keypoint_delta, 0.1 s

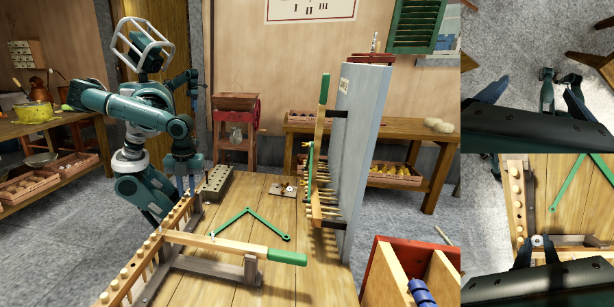R -136 381 638, 0 100 0, 100 0 -3, 23. L -234 293 1541, 0 100 0, 28 0 -96, 110. Base. Camera 571, 0 37 93, 100 1 0

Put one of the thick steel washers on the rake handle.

R465502467523500498478500500
